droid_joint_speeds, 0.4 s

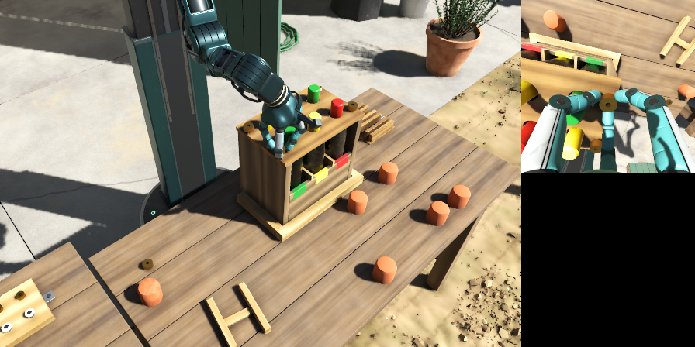R joints 4 28 83 41 -104 106, 540 40 294, 1 0 -100, -12 -99 0, 25, tips 0 -21 152, 18 11 152, -18 10 152. Torso joints 833. Base. Camera 1212 -408 1037, -60 35 -72, 51 86 0

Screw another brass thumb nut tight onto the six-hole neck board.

[-0.13, -0.32, 0.54, -0.71, 0.84, 1.62, 0.95, 0.000, -0.001, 0.001, 0.002, -0.001, -0.001, 0.003, -0.002, -0.001, 0.000, 0.000, 0.000, 0.000]
